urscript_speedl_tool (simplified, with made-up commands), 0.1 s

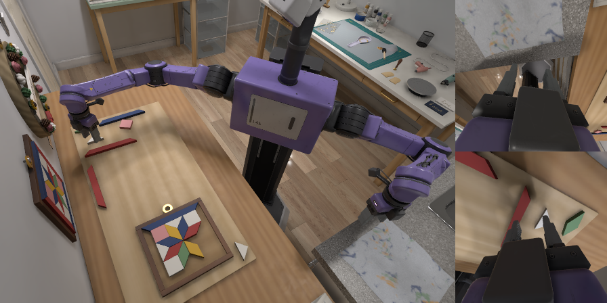R -499 857 751, 0 100 -1, -91 1 41, 47. L 507 747 374, 0 100 0, -98 0 -18, 55. Base. Camera 934, 6 77 63, 100 -7 0

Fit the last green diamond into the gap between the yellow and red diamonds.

right: speedl(in_tool([-0.092, 0.210, 0.023, 0.00, -0.01, 0.32]), a=5)
right: rq_move(127)
left: speedl(in_tool([0.000, 0.000, 0.000, 0.00, 0.00, 0.00]), a=5)
left: rq_move(105)
set_base([0.000, 0.000, 0.00])
